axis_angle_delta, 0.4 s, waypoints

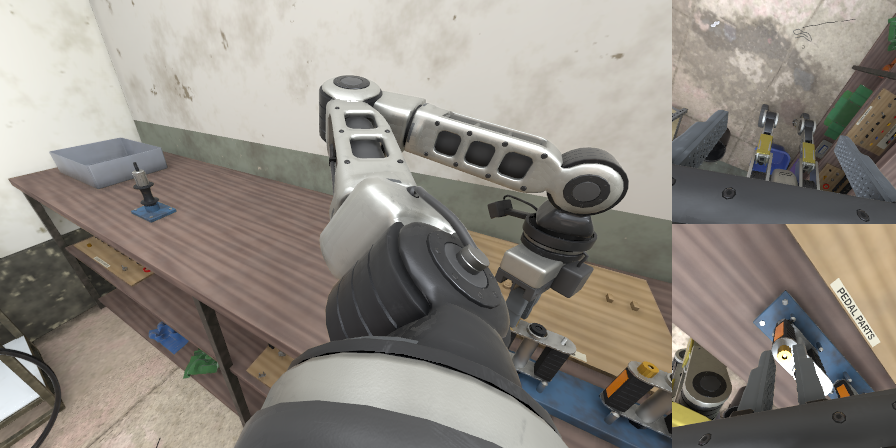R -120 -421 136, 0 1 -100, -70 -71 0, 20. L 452 109 357, 0 0 -100, 0 -100 0, 110. Base. Head -74 32. Camera 64 -87 458, 23 -82 -52, -96 -27 0

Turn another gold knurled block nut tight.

right position: 0.0 0.0 0.0; rotation: 0.00 0.00 -1.00 5.6; gripper: 0.8
left position: 0.0 0.0 0.0
base: 0.0 0.0 0.0
head: 0.1 0.0
